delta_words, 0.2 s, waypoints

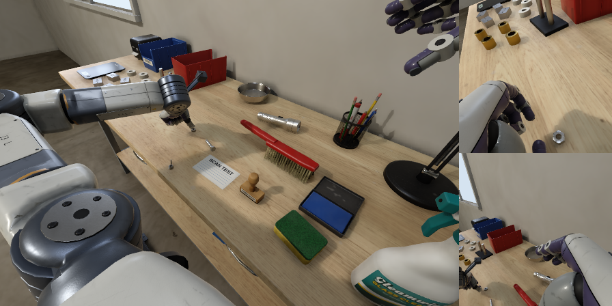R 202 53 259, -68 64 36, 25 -26 93, 96, tips 15 -12 123, 21 106 124, 4 106 125, -13 107 122, -28 104 102. L -153 405 593, 24 94 24, 71 0 -71, 15, tips 17 -26 107, 17 -69 108, 6 -44 74, -10 -40 66, -22 -40 59. Base. Camera 444, 0 68 74, 100 0 0

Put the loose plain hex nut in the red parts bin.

R away 1 L right 15 down 19 away 12 ccw 3 open 1t500500500i499500500m500500500r500500500l500500501
